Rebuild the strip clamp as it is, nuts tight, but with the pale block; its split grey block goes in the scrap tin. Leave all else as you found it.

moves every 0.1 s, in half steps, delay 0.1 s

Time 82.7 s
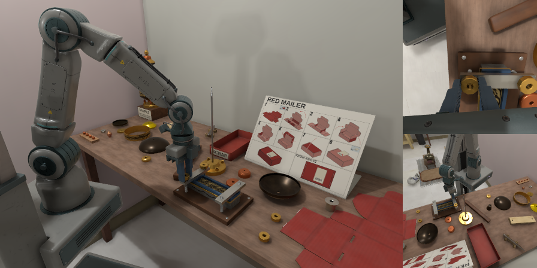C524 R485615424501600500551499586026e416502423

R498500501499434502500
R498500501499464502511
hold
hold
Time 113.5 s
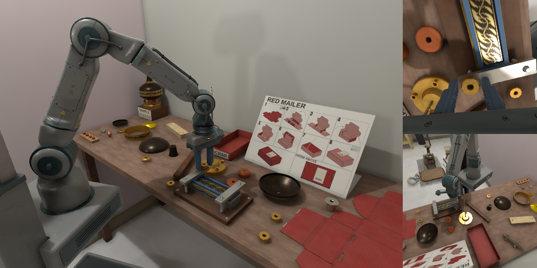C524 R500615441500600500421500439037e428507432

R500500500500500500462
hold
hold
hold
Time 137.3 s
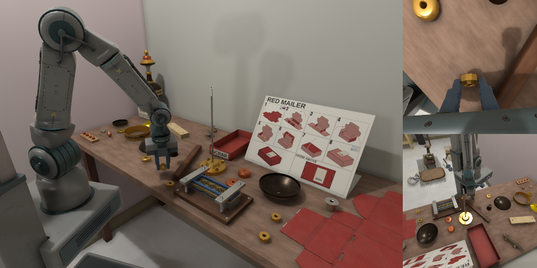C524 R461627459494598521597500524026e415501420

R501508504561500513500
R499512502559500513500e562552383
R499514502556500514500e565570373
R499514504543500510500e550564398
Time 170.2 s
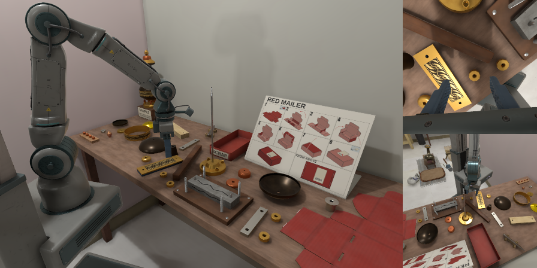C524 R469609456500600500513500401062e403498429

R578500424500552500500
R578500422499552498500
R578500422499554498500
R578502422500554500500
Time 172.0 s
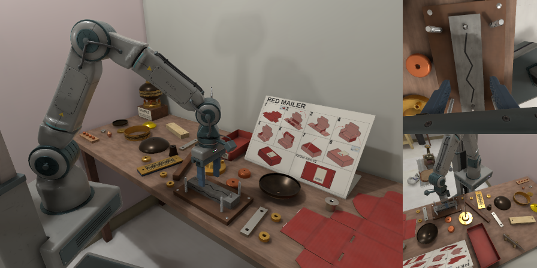C524 R504618423500600500433500425062e432509426

R500536500
R500530500
R500522500
R500510500
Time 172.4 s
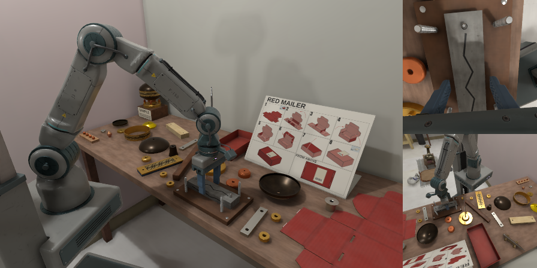C524 R504625422500600500433500425062e436511426

hold
R500500500
R500500500500500500460
R500500500500500500460
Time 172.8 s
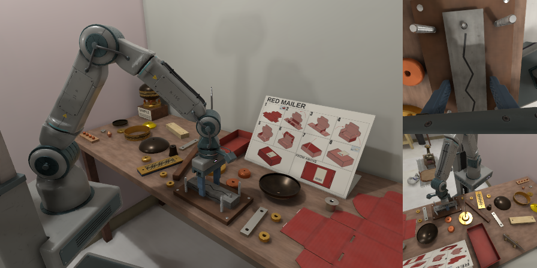C524 R504626422500600500433500425062e436512426

R498500499500500500460
R500500500500500500490
R500500500500500500490
R500500500500500500490
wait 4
R500484500
R500468500
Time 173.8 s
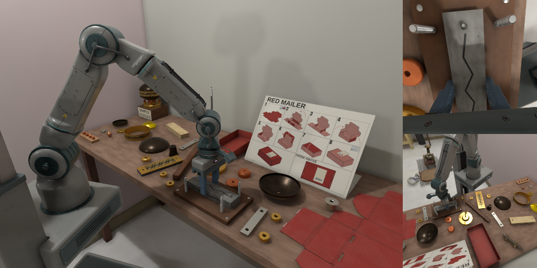C524 R504626422500600500433500425046e436512426

R500456500
R499450502
R495434503500492500500
R485424510500484500500
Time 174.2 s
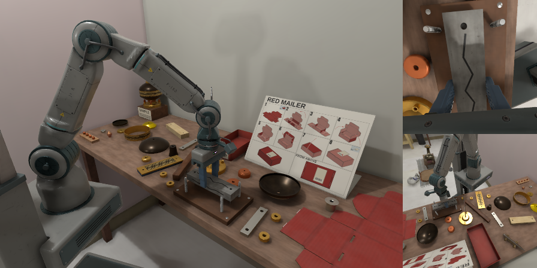C524 R504619422500600500433500425046e432509426

R456438529500468500500
R428464550500456500500
R411486564500448500500
R409494570500448500500
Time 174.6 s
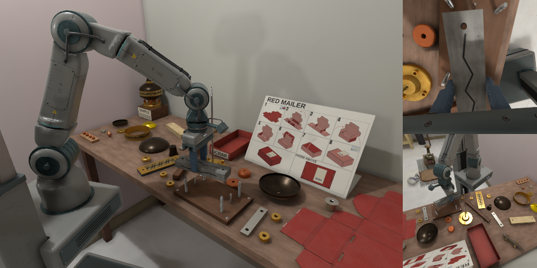C524 R494606429500600500453500411046e420503426

R416498578499448502500
R422498584499448502500
R434500592499448502500
R449500600502448501500
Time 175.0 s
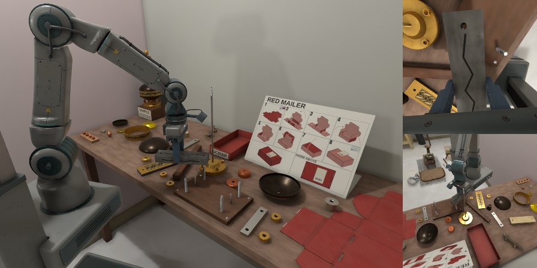C524 R477606445500600500489500401046e407499427

R472500606502448501500
R496500609502448501500
R528500606500448500500
R551500600500448500500e572524531
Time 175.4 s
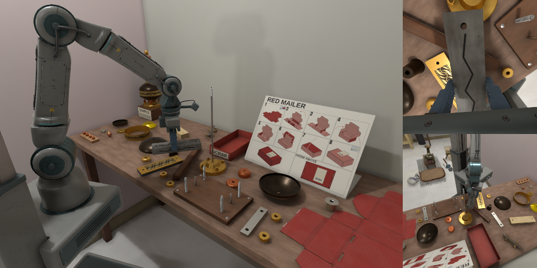C524 R472606463500600500520500402046e406499431

R570500591500448500500
R581500579502448501500
R590500571502448501500
R596500565502450499500
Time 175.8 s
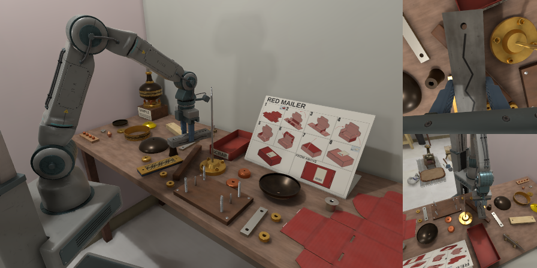C524 R486606484499600500558500419046e421505438

R600500558501462498500
R601498554501476498500
R604500550
R605500547
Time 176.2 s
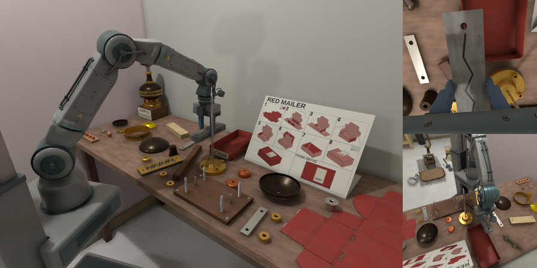C524 R506606496500600500576500435046e438516445

R606504545
R604510542
R590530534
R568546524
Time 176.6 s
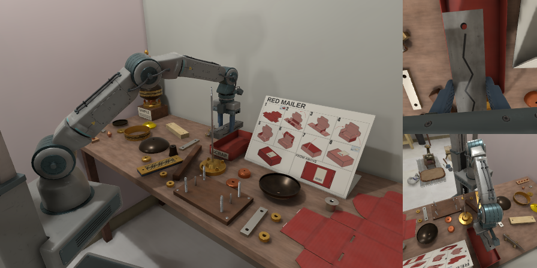C524 R527608505500600500576500435046e453534455

R537546515
R517536507
R504518501
R501506498500500500500
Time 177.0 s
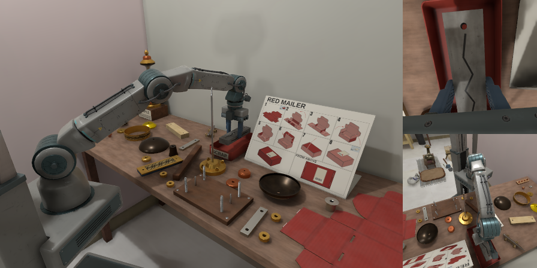C524 R534617508500600500576500435046e460547460

hold
R498498499
hold
hold
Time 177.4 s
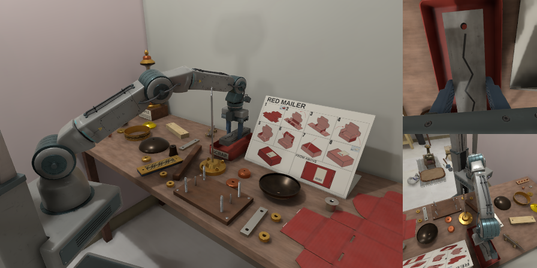C524 R533617508500600500576500435046e461548460

R499514502
R499532504
R499550502
R500550500
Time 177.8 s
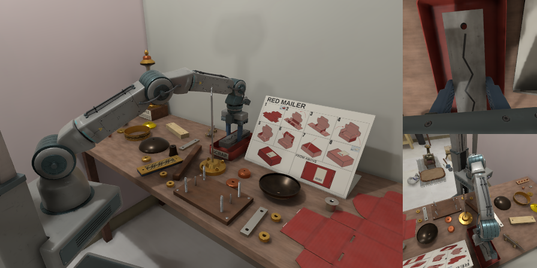C524 R533620508500600500576500435046e461548460

R500540500
R500526500
R500514500
R498506499500500500510
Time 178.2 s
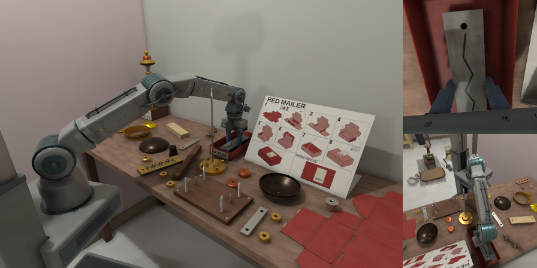C524 R533629508500600500576500435046e462551461

hold
hold
hold
R500480500
R500456500500498500500
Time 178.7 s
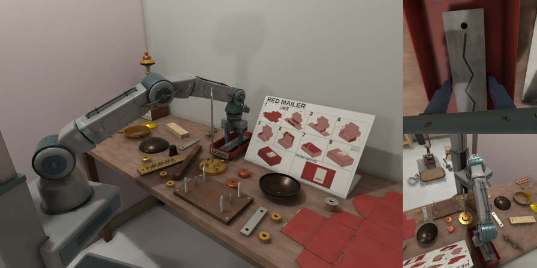C524 R533629508500600500576500435056e462551461

R497424503500492500500
R489410509500484500505
R465418529500472500500
R436444548500464500500
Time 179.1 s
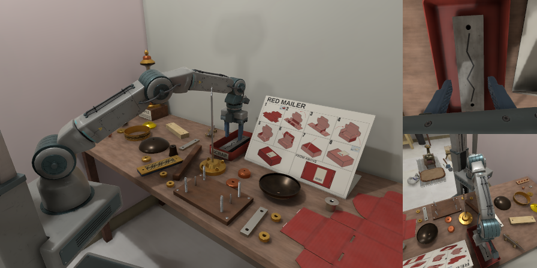C524 R533617509500600500579500439061e460547460

R417472564500458500500e463450506
R413488565500456500500
R411498566502456501500
R410500568500456500500
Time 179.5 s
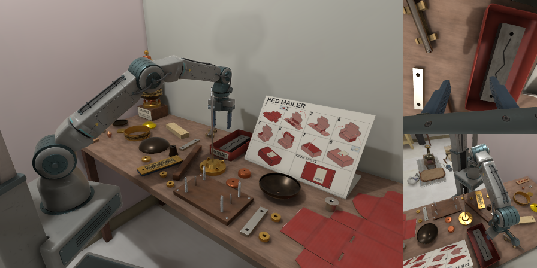C524 R518609520500600500593500463061e453537462

R410500568500458500500
R412500569499458502500
R412500569499458502500
R412498567500456500500
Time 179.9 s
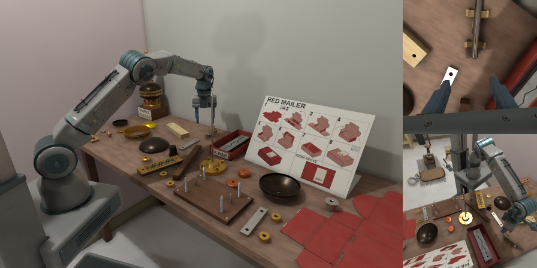C524 R502609532500600500599500488061e446532466

R410500568500456500500
R411500566502456501500
R412508567500458500500
R417516564500458500500
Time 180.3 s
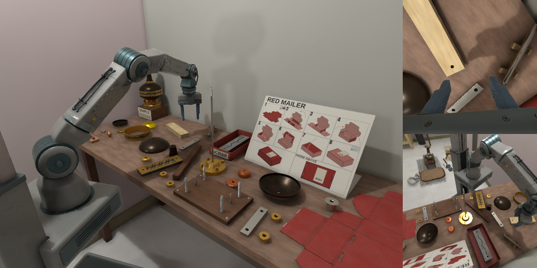C524 R481609547500600500597500523061e440531471

R433538554499460502500
R455554535499466502500
R476554518502478501500
R490540507502488501500
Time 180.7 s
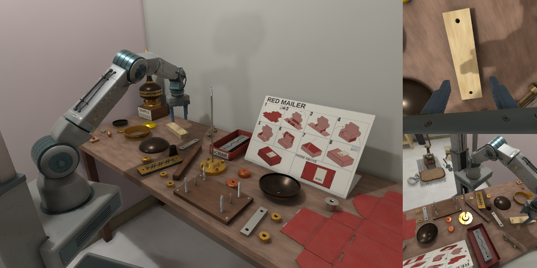C524 R467616557500600500588500548061e437534478

R498520499
R502506499500500500500
hold
hold
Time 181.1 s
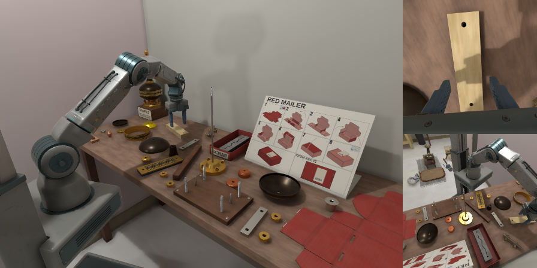C524 R466621558500600500585500553061e438536479

hold
R496512501e506508500
R493524504
R495536503
R498538501
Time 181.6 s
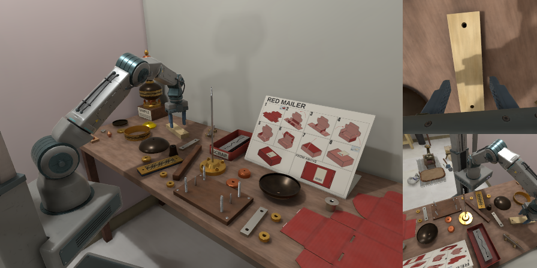C524 R466622558500600500585500553061e438537479

R500532500
R500520500
R500510500
hold
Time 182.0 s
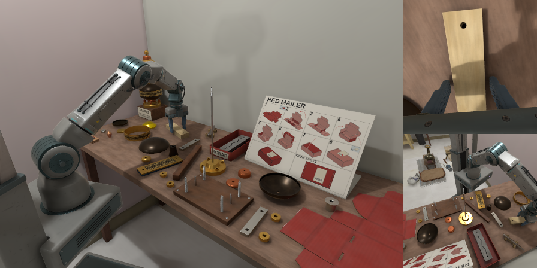C524 R465629558500600500585500553061e439539480

R500502500
R500500500500500500460
R500500500500500500460
R500500500500500500460
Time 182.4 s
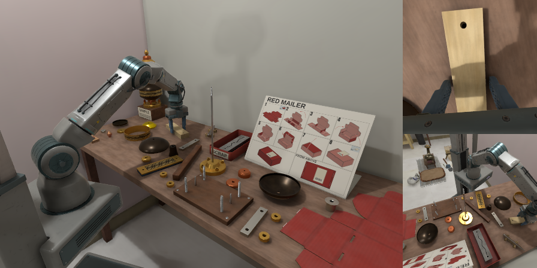C524 R465630558500600500585500553047e439539480

R500500500500500500490
R500500500500500500490
R500500500500500500490
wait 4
R500478500
R498452499
R500416494
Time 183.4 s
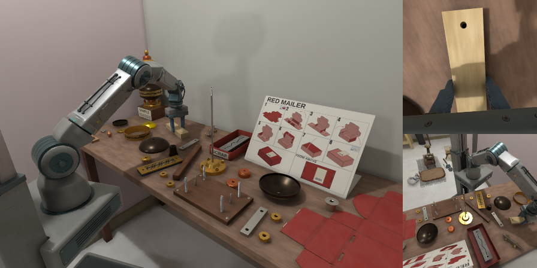C524 R465628558500600500585500553046e439539480

R499400483500498500500
R497406451500496500500
R494430419500494500500
R495458393500494500500
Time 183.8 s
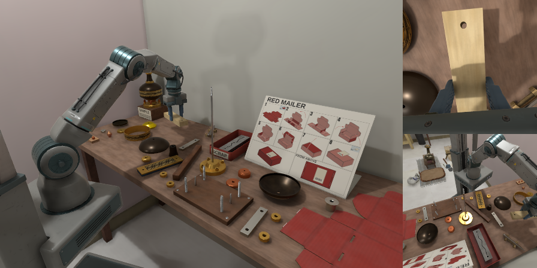C524 R465610552500600500584500554046e436530474

R495478384499494502500
R498494383499494502500
R504498383500494500500
R507498381498494499500e474456422
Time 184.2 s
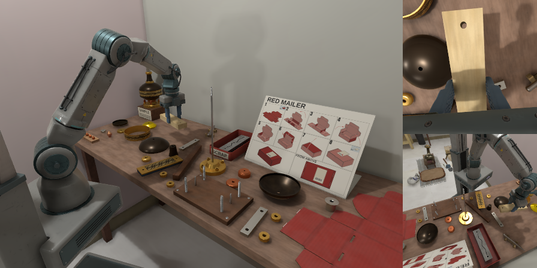C524 R465606529500600501582500558046e431516457

R509498382498494501500
R515500382499494502500
R519500383500494500500
R523498384500494500500
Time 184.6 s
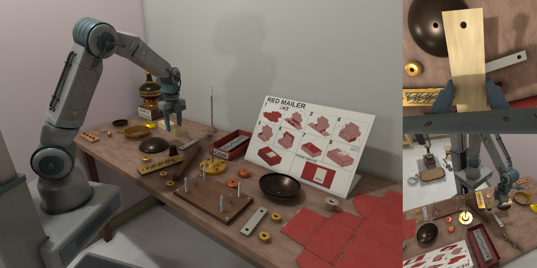C524 R467606505500600501579500561046e426508441

R525498384500494500500
R530498386499494502500
R532498386500494500500
R538500388498494499500
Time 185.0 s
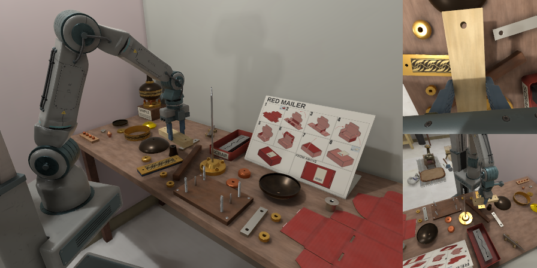C524 R472606485500600501577500564046e419503431

R540498389498494499500
R544500390500494500500
R547498393500494500500
R551498394500494500500
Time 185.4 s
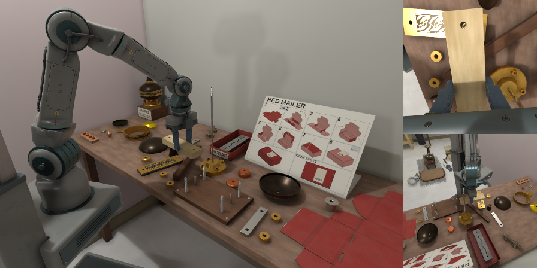C524 R482606460500600501573499568046e416502425

R556498397500494500500
R559500396500494500500
R562500399500494500500e535518458
R566500400500494500500e540520455
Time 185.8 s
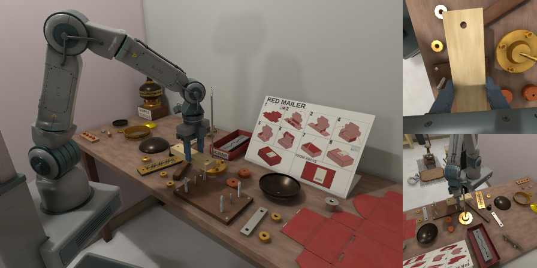C524 R494606439500600500570500571046e420503418

R567502405500494500500e544524456
R558518421498494499500
R544534440498496499500
R526540468
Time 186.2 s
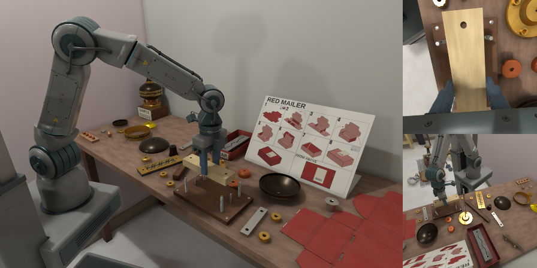C524 R506609421500600500567500574046e428508410

R510536486
R500520500
R499506502
hold
